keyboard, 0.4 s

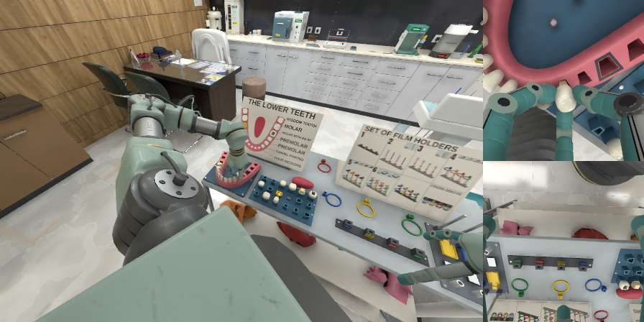R 405 392 59, 0 100 0, -58 0 82, 142, tips 0 -82 147, 71 41 147, -71 41 147. L -14 585 473, 3 100 2, 70 -3 72, 16, tips 0 18 146, 15 -7 145, -13 -6 145. Base. Head 54 46. Camera 647, 0 72 69, 100 0 0

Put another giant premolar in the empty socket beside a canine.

L> f9 s1 x15
